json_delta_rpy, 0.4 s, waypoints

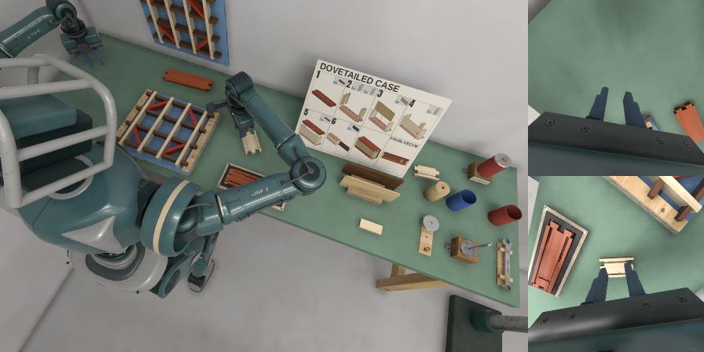R 420 -215 985, 0 1 -100, 70 71 0, 30. L 489 382 984, 0 -1 -100, 71 -71 0, 28. Base. Camera -64 -432 1783, 40 9 -91, 35 -94 6

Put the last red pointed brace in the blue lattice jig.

{"right": {"position": {"x": -1.4, "y": -15.1, "z": 0.1}, "rotation": {"roll": -0.3, "pitch": 0.2, "yaw": 0.0}}, "left": {"position": {"x": 0.3, "y": 0.1, "z": 0.2}, "rotation": {"roll": 0.0, "pitch": 0.1, "yaw": 0.0}}, "base": {"forward": 0.0, "left": -0.1, "turn_left": 0.0}}
